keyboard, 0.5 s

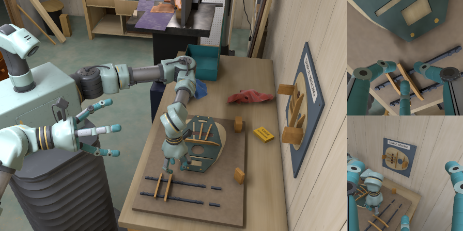R -161 572 621, 95 7 30, 26 33 -91, 142, tips 0 -82 147, 71 41 147, -71 41 147. L 5 953 814, 3 100 2, 98 -2 -18, 36, tips 0 26 147, 23 -13 147, -22 -13 146. Base. Camera 1033, 0 65 76, 100 0 0

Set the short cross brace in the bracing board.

L> a19 f10 s38 j1
